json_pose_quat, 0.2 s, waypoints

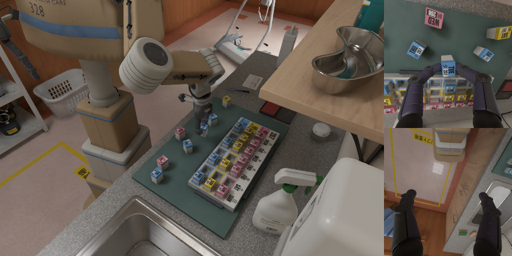R 284 -12 1274, 0 0 -100, 0 100 0, 126, tips 0 -74 146, 0 74 147. L 47 472 1004, -15 1 -99, -99 8 15, 21, tips 0 19 146, 0 -19 146. Base. Camera 671 660 1640, -67 -25 -70, -35 94 1
{"right": {"position": [0.284, -0.012, 1.274], "rotation": [0.001, 0.000, -1.000, 0.001], "gripper": 0.126, "thumb": [0.000, -0.074, 0.146], "index": [0.000, 0.074, 0.147]}, "left": {"position": [0.047, 0.472, 1.004], "rotation": [0.050, 0.675, -0.734, -0.054], "gripper": 0.021, "thumb": [0.000, 0.019, 0.146], "index": [0.000, -0.019, 0.146]}, "base": [0.000, 0.000, 0.000]}

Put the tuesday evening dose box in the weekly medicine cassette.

{"right": {"position": [0.283, -0.012, 1.274], "rotation": [0.000, 0.000, -1.000, 0.001]}, "left": {"position": [0.034, 0.501, 1.023], "rotation": [0.038, 0.489, -0.870, -0.060], "gripper": 0.006, "thumb": [0.000, 0.011, 0.143], "index": [0.000, -0.005, 0.142]}, "base": [0.000, 0.000, -0.001]}
